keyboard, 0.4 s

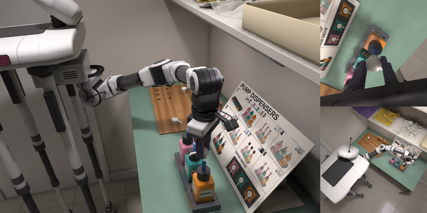R 96 480 534, 0 100 0, -58 0 -82, 30. Base. Camera 703, -3 52 86, 100 6 0

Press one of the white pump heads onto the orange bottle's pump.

> d3 f10 s10 x10
